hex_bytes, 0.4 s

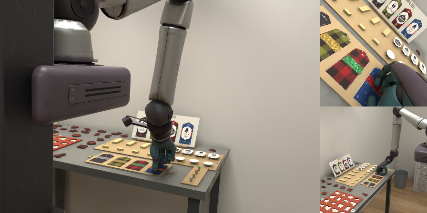R 9 351 916, -1 100 -8, 20 8 98, 11, tips 18 28 107, 18 65 106, 7 43 74, -10 41 66, -22 40 59. Base. Camera 348, 1 15 99, 100 -6 0

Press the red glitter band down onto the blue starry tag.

8017FB7B6800800800DFD80080080080180B816800800800800800800800800800800800800
